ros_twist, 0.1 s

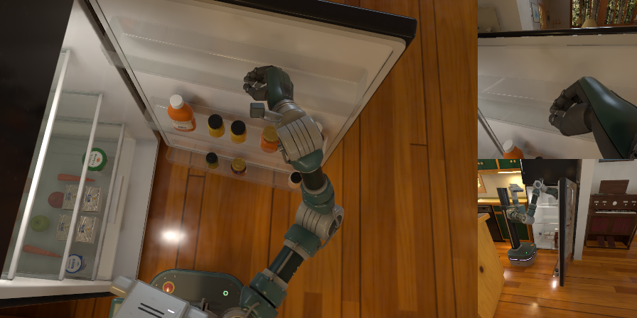R 607 -145 1022, 33 63 -70, 94 -22 25, 0, tips 16 40 124, 21 55 125, 5 53 126, -12 53 121, -27 53 110. Camera 169 -165 1827, 30 3 -95, 9 -100 0

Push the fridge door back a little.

twist: {linear: {x: -0.027, y: 0.012, z: 0.003}, angular: {x: 0.00, y: -0.01, z: -0.06}}
gripper: {position: 0.000}
thumb: {thumb_x: 0.000, thumb_y: 0.000, thumb_z: 0.000}
index: {index_x: 0.000, index_y: 0.000, index_z: 0.000}
middle: {middle_x: 0.000, middle_y: 0.000, middle_z: 0.000}
ring: {ring_x: 0.000, ring_y: 0.000, ring_z: 0.000}
little: {little_x: 0.000, little_y: 0.000, little_z: 0.000}
